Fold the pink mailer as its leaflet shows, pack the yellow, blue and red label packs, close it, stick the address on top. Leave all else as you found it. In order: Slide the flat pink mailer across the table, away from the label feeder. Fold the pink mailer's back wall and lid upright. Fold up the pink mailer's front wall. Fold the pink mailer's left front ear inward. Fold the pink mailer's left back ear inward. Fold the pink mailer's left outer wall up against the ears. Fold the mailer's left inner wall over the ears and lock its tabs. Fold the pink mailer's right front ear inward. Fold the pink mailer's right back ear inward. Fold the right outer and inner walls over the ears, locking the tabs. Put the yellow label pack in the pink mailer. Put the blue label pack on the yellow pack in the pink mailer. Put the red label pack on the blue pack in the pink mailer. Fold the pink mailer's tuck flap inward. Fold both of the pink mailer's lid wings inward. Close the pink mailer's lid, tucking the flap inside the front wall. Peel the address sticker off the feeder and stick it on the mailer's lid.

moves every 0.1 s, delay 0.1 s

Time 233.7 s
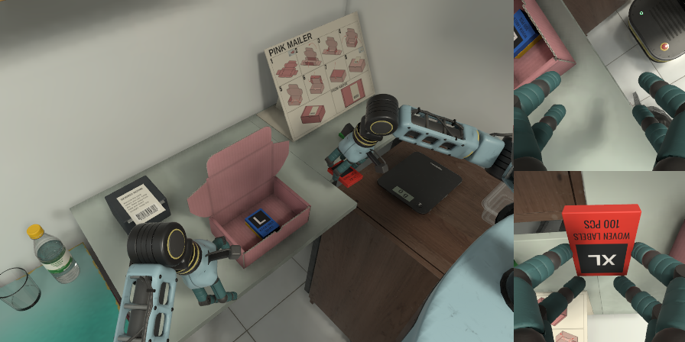C546 R549670417481595526420500441050t518469631i519536631m481522630r481478630e635637387 L480668338536590525510523403071t519543631i519457631m481457631r481543631e463643252

R423495461500497500500
R424495461501497500500r500499501
R424496461501497501500
R424497462501497501500
R426503462500497501500
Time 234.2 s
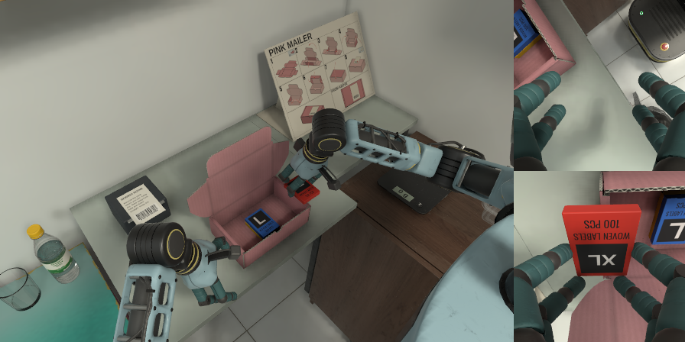C546 R520669402481595525422501438050t518469631i519536631m481522630r481477630e605643388 L480668338536590525510523403071t519543631i519457631m481457631r481543631e463643252

R431512465
R449530473500498501500i500492499m500501500
R470544484r500499500
R488547493
R498540498
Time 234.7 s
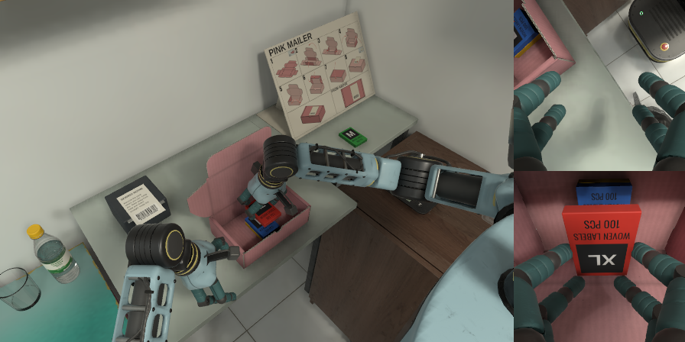C546 R497677391481595525423501436051t518469631i519536631m481523630r481477630e583643381 L480668338536590525510523403071t519543631i519457631m481457631r481543631e463643252

R502527500
Ri500491499m500499499r500501499
R502506500
Rt501506499i500490499m500498500r500502500
Rt501507499i500489499m500498500r500502500
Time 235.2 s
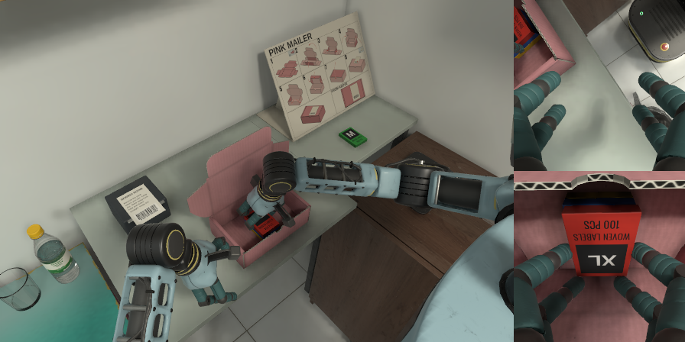C546 R497686390479595525423500436050t519469631i519535631m481521630r481478630e584647379 L480668338536590525510523403071t519543631i519457631m481457631r481543631e463643252

Ri500488499m500497500r500503500
R501500500t500507499i500489499m500498500r500502500
hold
hold
hold
R501499500
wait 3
L500497502500499499500t500498500i500501500m500501500r500499500
Rt500503500i500495500 L495486516502492494500t500488500i500512500m500512500r500488500
R502498499t500499500i500501500 L490472533504485488500t500488500
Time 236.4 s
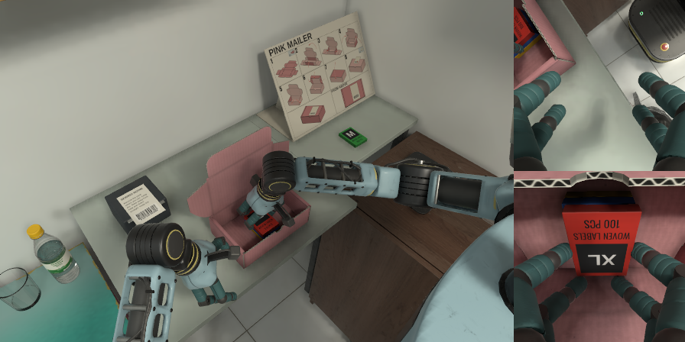C546 R497685390479595525423500436050t519469631i519535631m481520629r481480630e584647379 L480668338537590525511523403069t519542631i519457631m481458631r481542631e463643252

R502486499t500497500i500502500m500503500r500497500 L485461546506479483500t500488500i500512500m500512500r500488500
R503472498500499500500t500496500i500504500m500505500r500495500 L483456553507476481500t500488500i500512500m500512500r500488500
R504453497t500488500i500511500m500519501r500481501 L483454555508475480500t500488500i500512500m500512500r500488500
R506443495t500488500i500512500m500521501r500479501 L484455552508475481500t500498500i500503500m500502500r500498500
R505452495t500492500i500507500m500518501 L489466538506481486500t500496499i500508498m500508498r500492498
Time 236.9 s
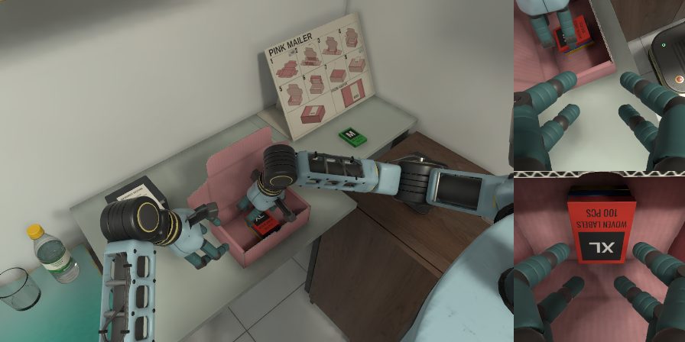C546 R497679390479595525424500435060t519464631i519540631m481525630r481474630e583645380 L474655354545579541538524411035t519524631i519474631m481474631r481526632e463642263

Ri500499500m500511500r500490500 L493479522t500497500i500505500m500505500r500495500
Ri500497500m500505500 Li500506499m500506499r500494499
Lt500494499i500508498m500508498r500492498
Lt500499500i500502500m500502500r500498500
Rm500501500r500499500 Lt500496499i500506499m500506499r500494499
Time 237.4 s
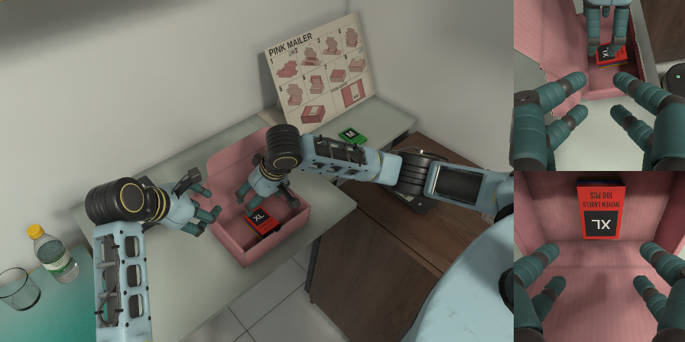C546 R498667389479595525424500435073t519456631i519545631m481543631r481457631e582641382 L471647364547571552555522419022t519519631i519481630m481482630r481518630e463641269

Lt500501501i500497501m500497501r500503501
hold
R502499500 L502499501t500502501m500496501
R502499501 L503499501i500498501
hold
hold
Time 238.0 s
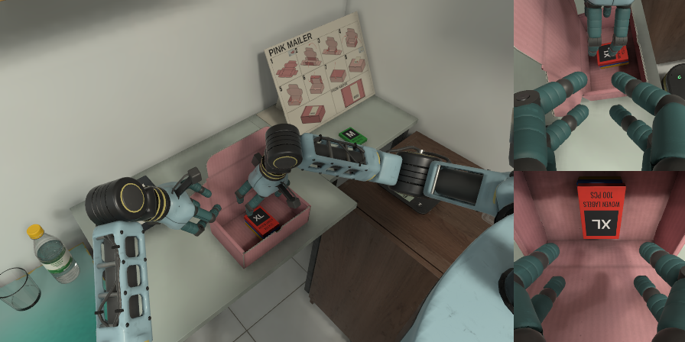C546 R499667389479595525424500435073t519456631i519544631m481544631r481456631e582641382 L471646365547571552555523420022t519519631i519481631m481481631r481519631e463641269

hold
hold
R518493504492511505500t500512500i500489500m500487500r500512500 L496486516502493494500
R534487509484521509500 L491473532504485488500
R549483514476530513500t500512500i500489500m500488500r500512500e547509513 L489464547506480483500
R554481517473534514500t500512500i500488500m500488500r500512500e557503517 L492465552507478483500
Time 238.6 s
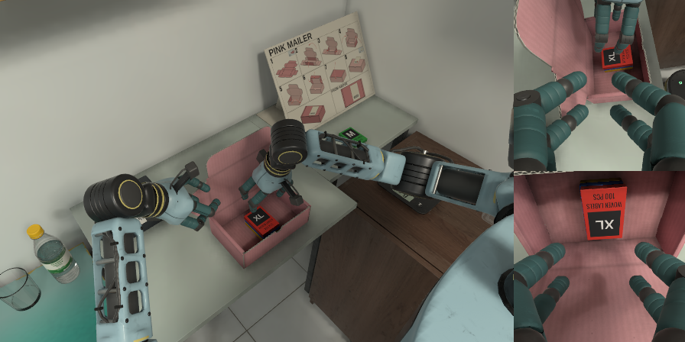C546 R502666390478595521419494442058t519464631i519538631m481536631r481463631e585643383 L470644368547568556560521423022t519519631i519481631m481481631r481519631e463640272

R553481518472535514500t500512500i500488500m500488500r500512500e559501514 L501478547506482487500
R549480519472536514500t500511500i500488500m500489500r500512500 L511494539504488491500
R540481523471536512500t500506500i500494500m500495500r500505500 L519508529
R531482528471536511500t500503500i500494500m500496500r500505500 L521515523
R520483535470536510500t500504499i500494499m500495499r500505499 L517513515
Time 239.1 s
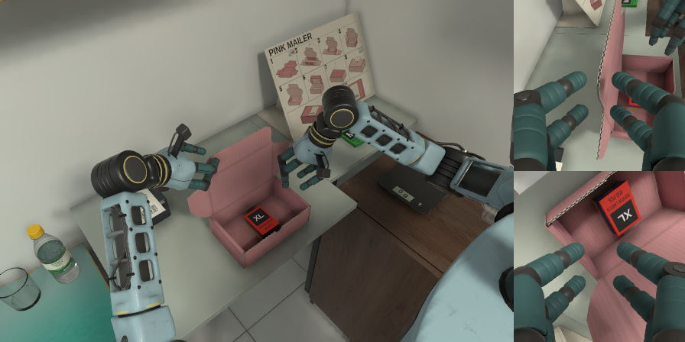C546 R520658397464593499407464491027t519480631i519523631m481521631r481478631e606645387 L470636386545557569578513438022t519519631i519481631m481481631r481519631e467639282

R511485540470536508500t500501500i500498500m500499500r500501500
R502486544470536507500i500499500m500499500r500501500
R497486546470536507500
R493486546471536507500
R491489545471535506500
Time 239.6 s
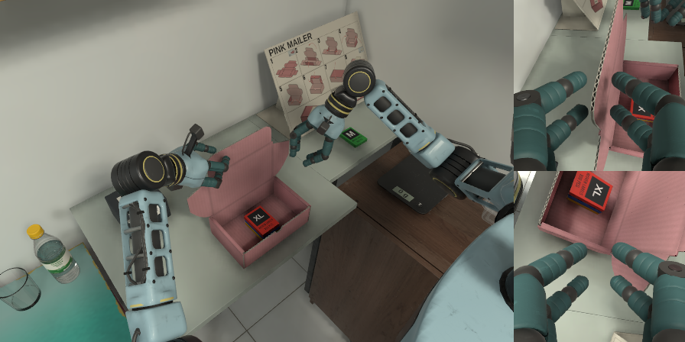C546 R524652412450585483421464549022t519481631i519519631m481519631r481481631e608645387 L474640390545556570578513439022t519519631i519481631m481481631r481519631e469641284

R486498535475532506500
R481510523479526505500
R478521507487518503500
R478526495
R484521491
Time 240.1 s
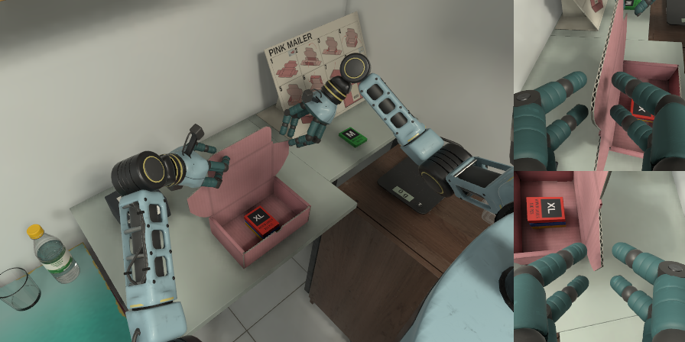C546 R517654425437574478451483585022t519481631i519520631m481519631r481481631e601645387 L474640390545556570578513439022t519519631i519481631m481481631r481519631e469641284

R491513492
hold
hold
hold
hold
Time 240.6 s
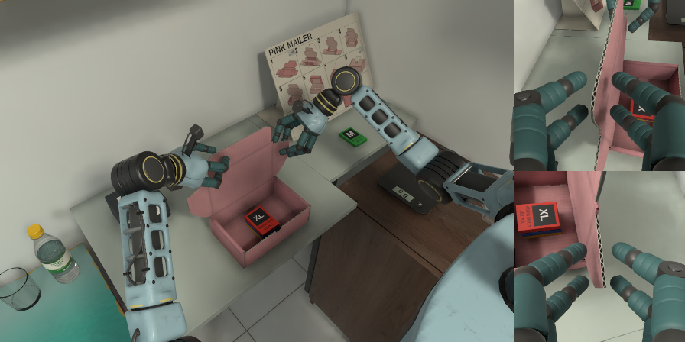C546 R514658423436574479453484587022t519481631i519520631m481519631r481481631e600647385 L474640390545556570578513439022t519519631i519481631m481481631r481519631e469641284

hold
hold
L500499498
R500499498
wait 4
Rt500505500i500494500m500496500r500505500 Lt500495500i500506500m500504500r500496500
hold
Rt500505500i500494500m500496500 Lt500494500m500504500r500496500
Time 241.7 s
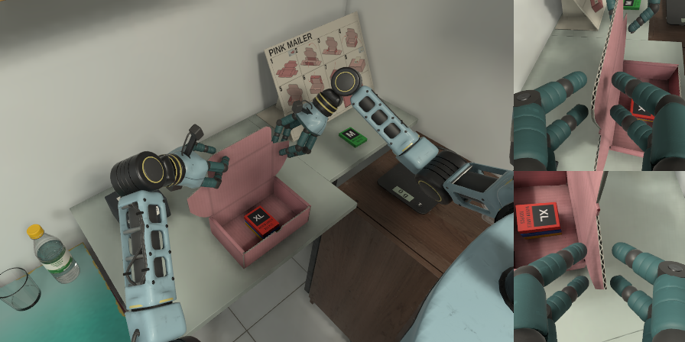C546 R514658423436574479453484587021t519482631i519519631m481518631r481482631e600647385 L474640390545556570578513439021t519518631i519481631m481481631r481519631e469641284

Rt500506500i500494500m500496500r500505500 Lt500494500i500506500m500504500r500496500
Rt500505500i500494500m500496500r500505500 Lt500494500i500506500m500504500r500496500
Rt500506500i500494500m500496500r500505500 Lt500494500m500504501r500496501
Rt500506500i500494500m500496500r500505500 Lt500494500i500506500m500504501r500496501
Rt500506500i500494500m500496500r500505500 Lt500497500i500506500m500505500r500495500
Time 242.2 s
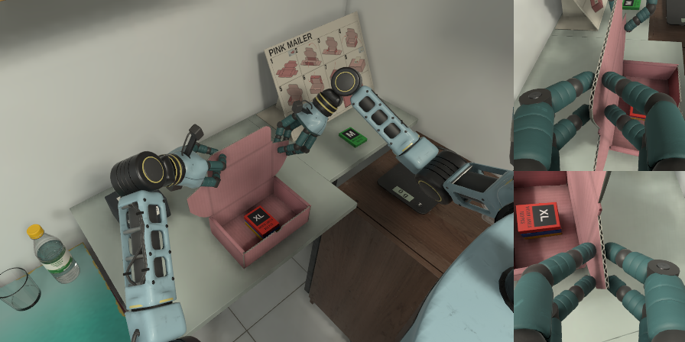C546 R514658423436574479453484587003t519490631i519510631m481512631r481489631e600647385 L474640390545556570578513439003t519509631i519490631m481487631r481513631e469641284

Rt500500499i500499499m500496500r500505500 L500500499t500500499i500501500m500506500r500494500
Rm500498500r500504500 Li500501499m500506500r500494500
Rt500511495i500484492m500487494r500512494 Lt500489495i500515492m500512494r500488494
Rt500520490i500471483m500476486r500524485 Lt500480490i500528483m500524485r500476485
Rt500525486i500463475m500467477r500533476 Lt500475485i500536474m500532475r500467475
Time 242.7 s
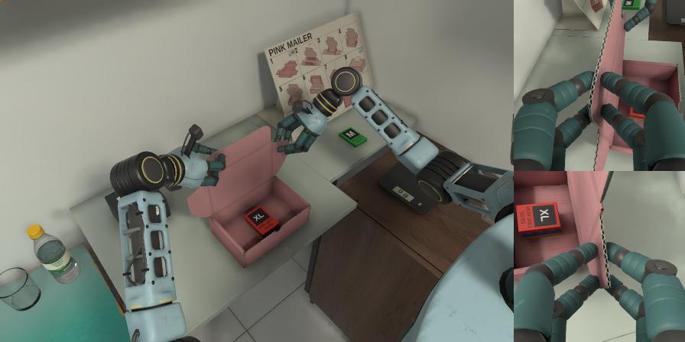C546 R514658423436574479453484587000t519492631i519509631m481510631r481493631e600647385 L474640390545556570578513439000t519507631i519491632m481492632r481508632e469641284

Ri500464474 Lt500477486i500536475m500532477r500468477
Ri500463474r500531478 L500500497502500501500r500469478
R501501499 L500501495504500504500t500478487
R502501499501500501500r500530478 L502503492509502508500
R502501498 L504504489515504514500
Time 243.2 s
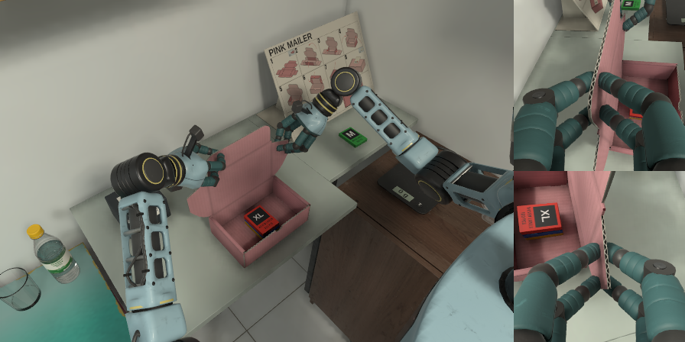C546 R514658423436574479453484587000t519495630i519508632m481508630r481495630e600647385 L474640389544555571578516439000t519505630i519492631m481493631r481506630e469642282

R502501498502500502500 L507505486522506521500
R503501498503500502500 L509508484529508528500
R503501497504500502500 L510511482534510535500
R503501497504501502500 L511515481537511541500
R503501497504501503500 L511519482538511547500
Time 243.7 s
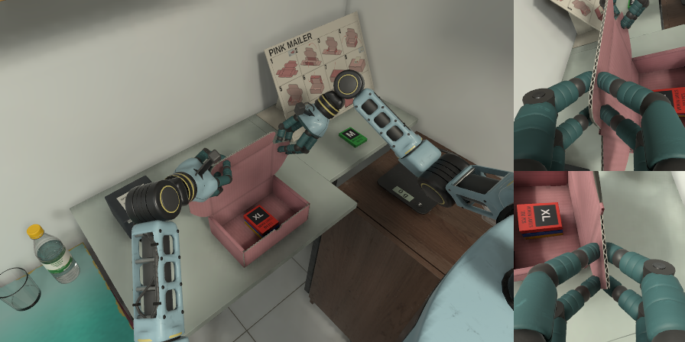C546 R514658422434573481453480586000t519495630i519508631m481508630r481495630e602648384 L477641386536544582564552444000t519504630i519491632m481494631r481507630e471650273

R503501497504501503500 L510522483538510551500t500480488m500531477r500469477
R503501497504500503500 L508524485537508554500
R503501497504500503500 L506526488536504555500
R503501497504500503500 L504526492534500553500
R503501497504500503500 L502524495533497550500
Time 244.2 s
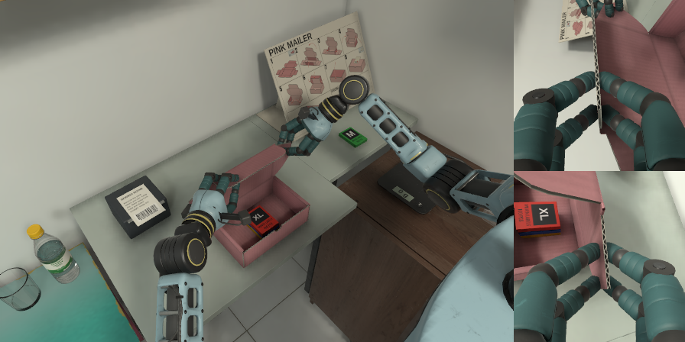C546 R515658421431571484454474585000t519495630i519508632m481508630r481495630e605651382 L481647381527519594506597478000t519504630i519492631m481494630r481507631e477659256

R503501497504500503500 L499522498529494544500
R503501497 L497519500525493537500m500529479r500468476
R503501498503500502500 L496516501520492529500
L496512500515493521500
R502501499 L497507499507495510500
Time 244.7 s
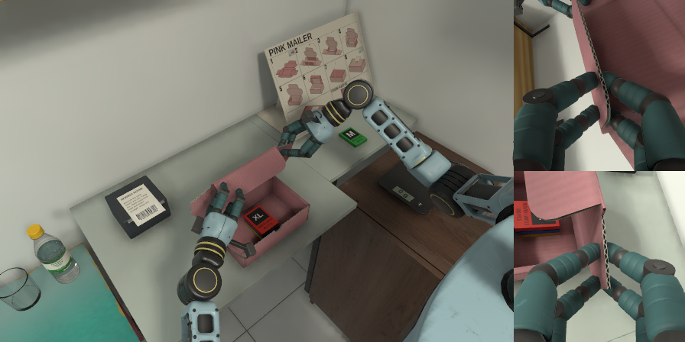C546 R516659420428568487455469584000t519495630i519508632m481508630r481495630e607653381 L482654380518494598452587514000t519506631i519493631m481495630r481508631e487665251

L498502497498498498500
L500496496488502485500
L501491494480504473500
L501487493474505463500t499477486i500533477m500528480r500467476
L500484494470504456500
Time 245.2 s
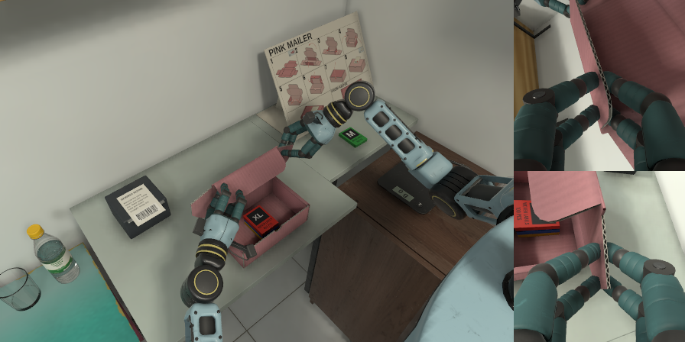C546 R516659420428568488456468584000t519495630i519508632m481508630r481495630e608654380 L482654380518496598455588512000t519506631i519494630m481495629r481508631e484664250

Ri500463472r500529479 L499482496469502453500
L497483498470499455500
L497486499475498463500
L497491499483498476500
Lt500477486m500531479
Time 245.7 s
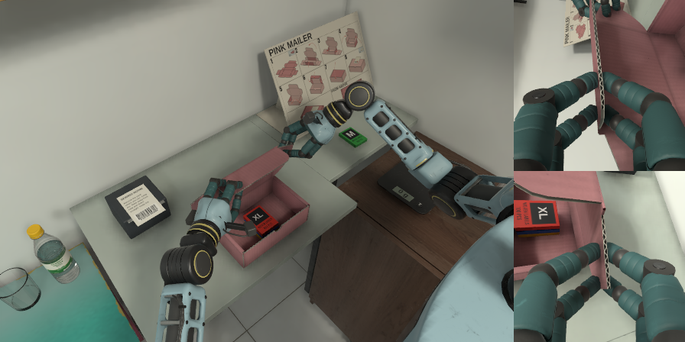C546 R516659420428568488456468584000t519495630i519508632m481508630r481495630e608654380 L483648379527519594510597477000t518506631i519493630m481493630r481506631e473655253

hold
L498500498499499498500
hold
hold
L500500499500500500500
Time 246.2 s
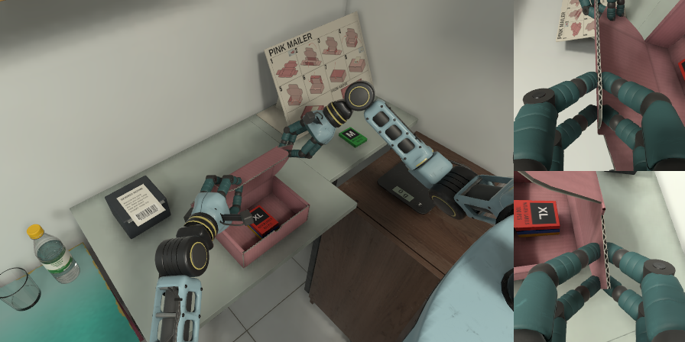C546 R516659420428568488456468584000t519495630i519508632m481508630r481495630e608654380 L483646379528523593521593471000t518506631i519493631m481493630r481506630e472654254

hold
hold
hold
L501500499
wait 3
Rr500529480
Lt500478486
Ri500464472 Lt500479486i500532477
Rt500521486i500463471m500469478r500528480 Lt500478486m500530479r500470476
Rt500520486i500464471 Lt500481489i500528482m500526483r500473481
Rt500522486i500463471m500469479 L499500499t500492496i500512494m500511494r500488493
L498500498t500502500i500498500m500498500r500502500
L497501497500499499500t500504500i500496500m500496500r500504500
Lt500505500i500495500m500495500r500505500
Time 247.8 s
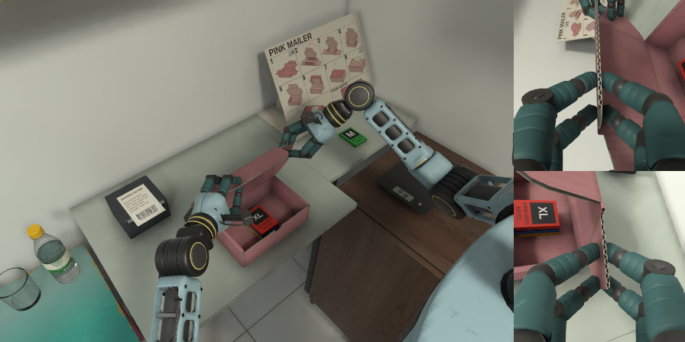C546 R516659420428568488456468584000t519495630i519507631m481508630r481495630e608654380 L483646379529523593520593471000t519507631i519491631m481491630r481508631e472654254

Lt500512500i500489499m500488500r500512500
Li500489499m500487500r500510500
Li500493500m500492500
L500499499t500502500i500498500m500499500r500503500
L493496486497499498500
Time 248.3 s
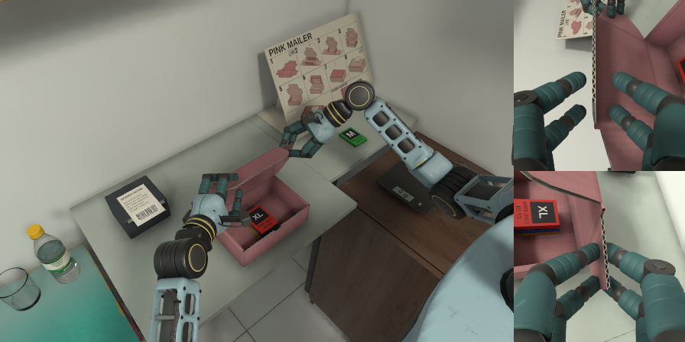C546 R517659420428568488456468584000t519495630i519507631m481508630r481495630e608654380 L482647378528523593522593471024t519520631i519480631m481479630r481519630e472654253

L484494470492497495500m500502501
L476494467484493489500
L471498476477490484500
L469501489472487480500
L468503498469485478500
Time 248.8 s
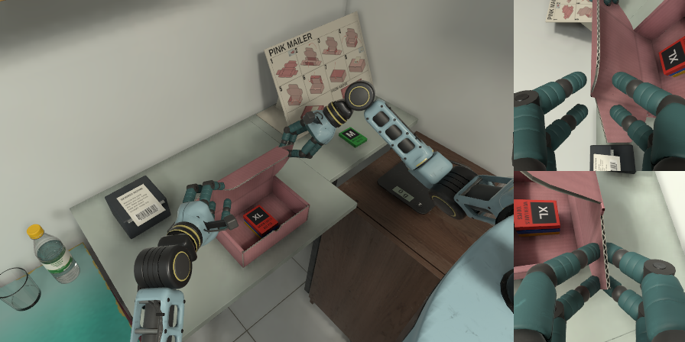C546 R516659420428568488456468584000t519495630i519507631m481508630r481495630e608654380 L473646369525537589538581456023t519519631i519481631m481481631r481519631e467649248

L468505502468485477500
L469506503468485477500
L476512507470486480500
L485519512474488483500
L496525516482491488500
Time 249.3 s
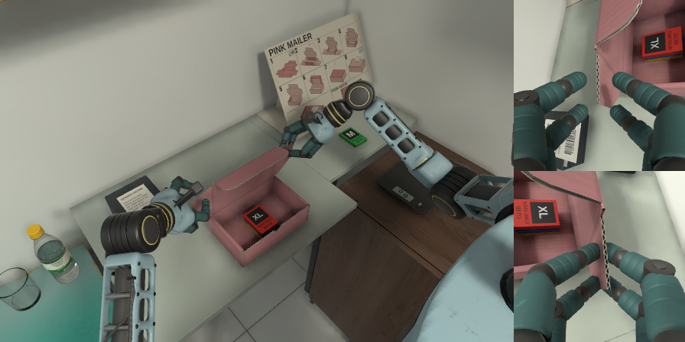C546 R516659420428568488456468584000t519495630i519507631m481508630r481495630e608654380 L463650370524562575565547440022t519519631i519481631m481481631r481519631e463643257

L506527518
Rt499522487i500462470r500528481 L510522514495497497500
hold
hold
hold
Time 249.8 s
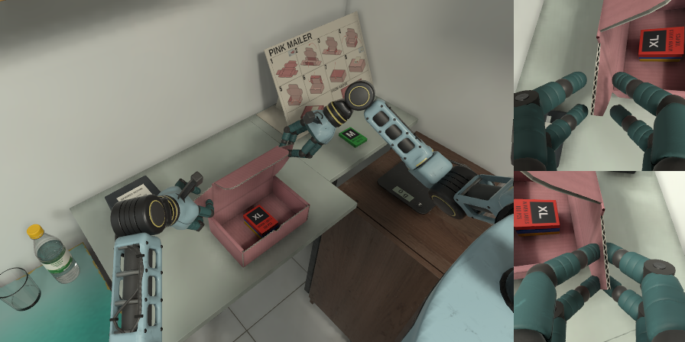C546 R517659420428568488456468584000t518495630i519507631m481508630r481495630e608654380 L464658376526569568572533440022t519519631i519481631m481481631r481519631e464643266

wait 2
Lt500496501i500504501m500506500r500496501
hold
Lt500495500
Lt500494500i500505500m500506500r500495500
Lt500494500i500506500m500506500r500494500
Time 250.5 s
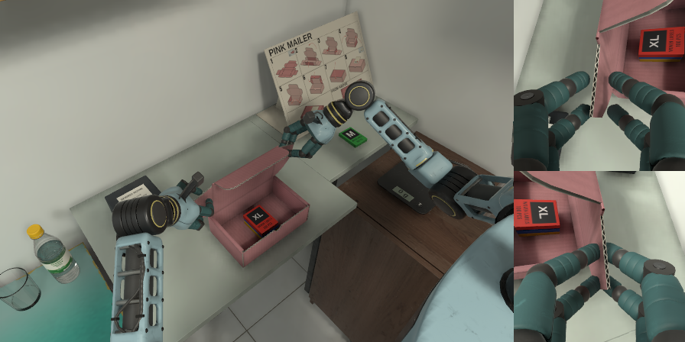C546 R517659420428568488456468584000t518495630i519507631m481508630r481495630e608654380 L464658376525569568572533440015t519515631i519484631m481486631r481515631e464643267

Lt500494500i500506500m500506500r500494500
Lt500494500i500506500m500506500r500494500
Lt500494500i500506500m500506500r500494500
Lt500499500i500506500m500501500r500494500
Lt500492496i500511495m500513494r500489495
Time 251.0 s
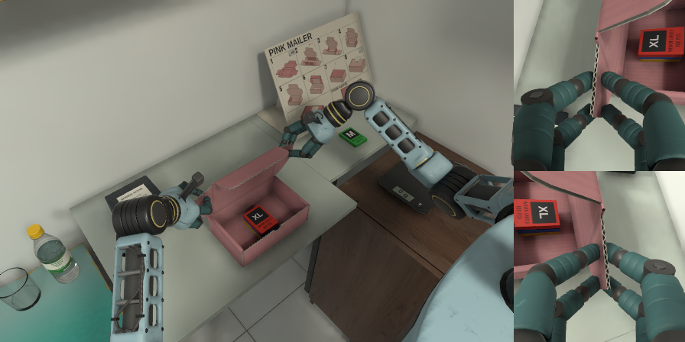C546 R516659420428568488456468584000t518495630i519507631m481508630r481495630e608654380 L464658376525569568572533440001t519508632i519491632m481492632r481509632e464643267

Lt500484490i500524485m500525484r500477485
Lt500476485i500534475m500535474r500467475
R501500499500502500500 L501500499500498500500
R502500498499507500500 L502500498500493498500t500479487r500468477
R503500495497514500500 L504501496499486496500
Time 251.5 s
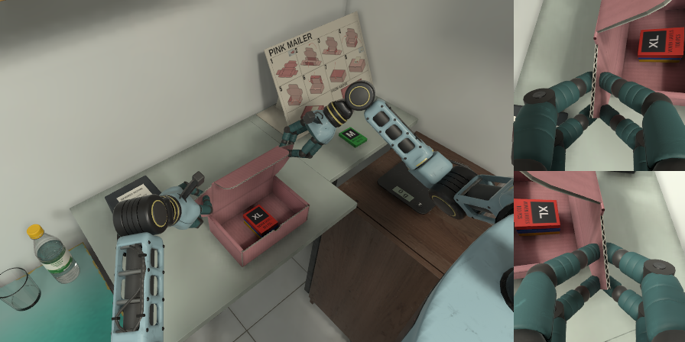C546 R517659420428568488456468584000t518495630i519507631m481508630r481495630e608654380 L464658376525569568573533440000t519505630i519493631m481494631r481506630e464643267

R505501491494522501500 L508502494499477493500
R506502487491529501500 L512502492499470490500
R506503483488536502500 L516502491500464487500
R505503480486540504500t500522487i500462469r500527482 L519502491502460485500
R502504479484542507500 L521503493503457483500
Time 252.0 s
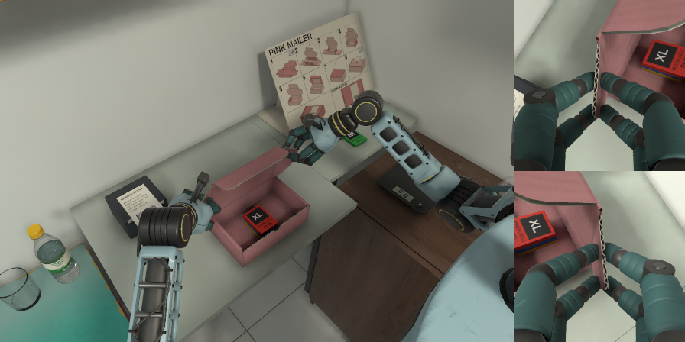C546 R518659416427568506487477596000t518495630i519507631m481508630r481495630e612659375 L467659374508568573592523468000t519506630i519494631m481494631r481506630e466647262

R500504479484542509500 L522503496505457482500
R497504479483542511500 L522503499508456481500
R494503480484541513500 L521502502510458482500i500531478m500533476r500469478
R492503482486539514500t500524486i500463470m500470480 L520502504511460483500
R491502485488535514500 L517501506511465485500
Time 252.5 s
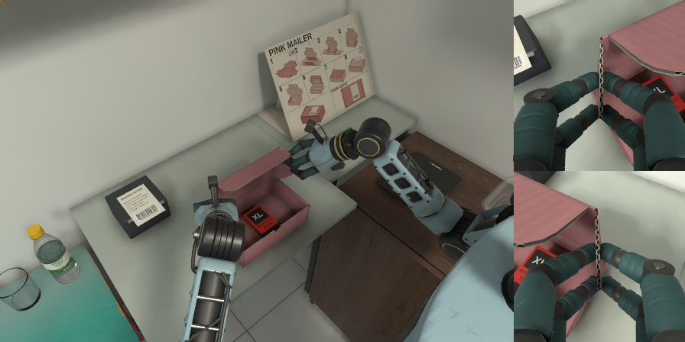C546 R518660409430563533541499591000t518494631i519506630m481507630r481495630e611668360 L474661373480563575597501525000t518507630i519494630m481494631r481506631e476657262

R492502488490530513500i500464471m500471481 L515501506510470488500e534519517
R493501490492524511500 L512500505509476490500e528514515
R494501493495517508500 L509500504507482493500i500529479m500532477r500468476e520509511
R496501494498511507500 L507501502506489496500
R500503494502505507500t500525485i500465472m500472483 L506502498507495501500
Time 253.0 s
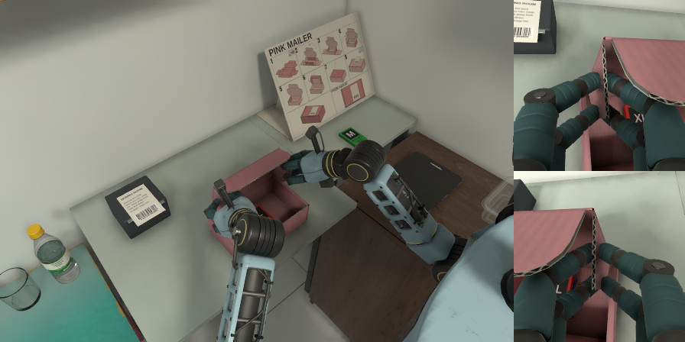C546 R515661406436558550570517570000t518493631i519505630m481507629r481494631e603673345 L479661375462558572580483557000t518507631i519495630m481495630r481507631e489665269

R504507492507501508500 L506506495510499506500
R507511490512500511500 L508510491514500510500
R510515487517499514500 L510514488517501514500i500528481m500531478r500467476
R511518486520498516500 L511517486520502516500
R512521486522497517500 L511519486521503518500e525511452
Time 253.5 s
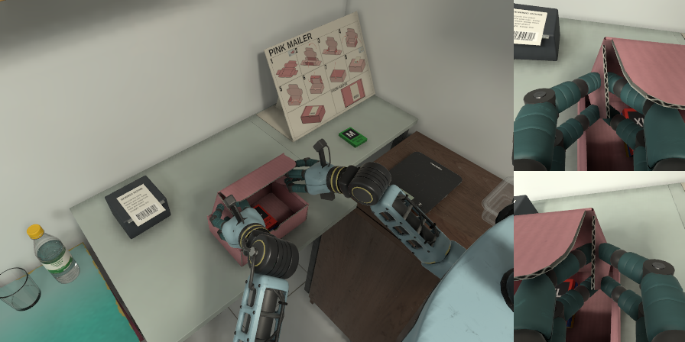C546 R517664403430543558569516571000t518493631i519505630m481507629r481494631e611674337 L481664373455543578581484556000t518508631i519495629m481495630r481507631e492668261

R511522488523496516500t501526484r500528481 L510520487521504519500e537511454
R511522489523495515500 L508520488519506519500e546511460
R510520492521493511500 L506519489515508519500e545508467
R510517494519491507500 L504517490509509518500e537505474
R509513497516489502500 L502513491504511516500e522501480
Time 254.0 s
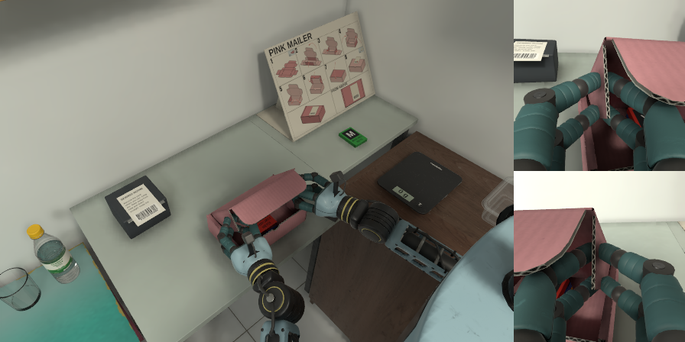C546 R521671400421509560561505579000t519493631i519505630m481507629r481494631e628672325 L483671368454509589588494546000t518508631i519495630m481495630r481507631e507672243

R507508499512490499500 L500509493500510512500e510499485
R505505500508493498500 Le503498491
R503503501504496498500i500465473m500475485r500531480 L500502498500504504500
R502502500 Lt500476486m500530480r500466475
Rt500526483m500477486r500533478
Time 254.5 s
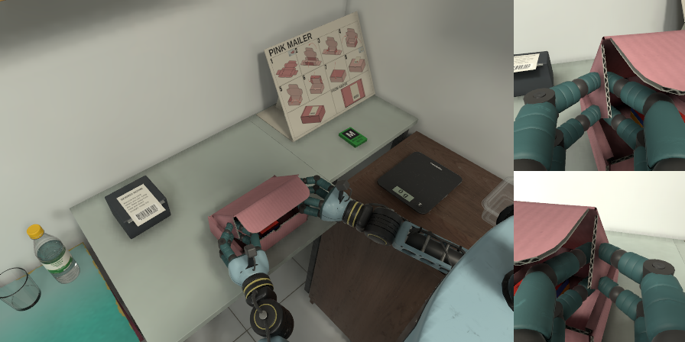C546 R522673400416504554554496584000t519493631i519505630m481505629r481492632e634670331 L484673367462504592592504538000t519508631i519495630m481496630r481508631e510672240

L500500499
hold
R501500500500500500500
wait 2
Li500527482m500529481r500465474
R500500499500500500500
Rt499527483i500466474m500478487r500533477
hold
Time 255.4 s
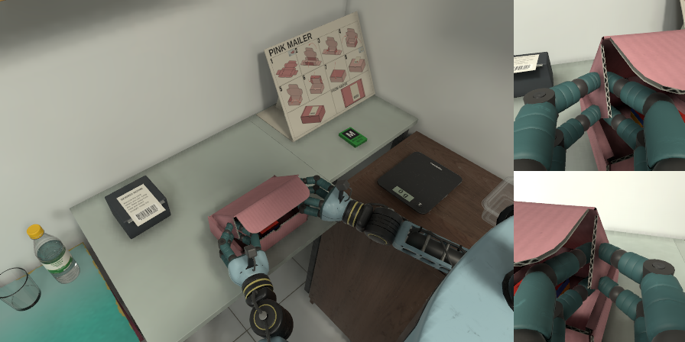C546 R522673400416504554554497584000t519493631i519505630m481505629r481492632e634670331 L484673367462504592592504538000t519507631i519495630m481496630r481508631e510672240

hold
R500500499500500500500
Rt500526483
Rt500525483i500467474 Li500527482r500466474
Rt500526482 Lt500477485m500528481r500465473
Rt500524485i500470478m500480489r500530480
R501500500t500511495i500486492m500491496r500514493
R502501500502499499500t500498500i500502500m500501500r500499500
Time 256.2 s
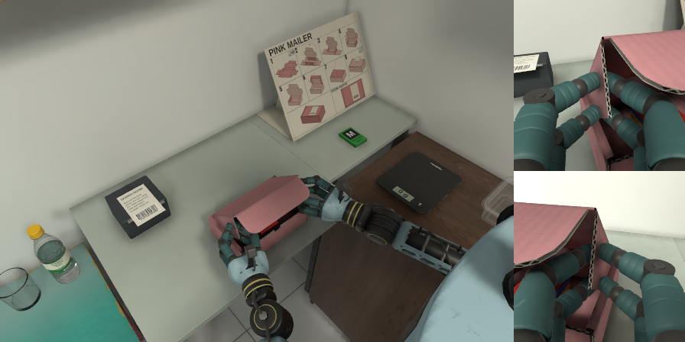C546 R522673399416504554554497584000t519493631i519506630m481505629r481492631e634670330 L484673367462504592592504538000t519507631i519495630m481496630r481508631e510672240

Rt500496500i500504500m500503500r500497500
R502501500t500495500i500505500m500505500r500496500
Rt500487500i500514501m500515501r500488499
Rt500485500i500515501m500515501r500484499
Rt500489500r500487499
